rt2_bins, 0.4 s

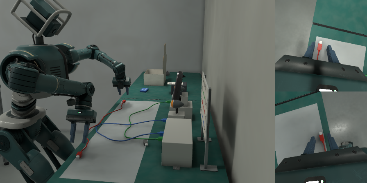R 330 -327 68, -1 -51 -86, -100 2 0, 40. L 346 456 66, 1 51 -86, 100 -2 0, 40. Base. Camera 734 -1318 519, -16 96 -24, 99 16 -1

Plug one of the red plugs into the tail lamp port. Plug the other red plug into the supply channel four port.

0 130 129 101 130 129 141 162 129 127 101 125 128 130 162 128 128 128
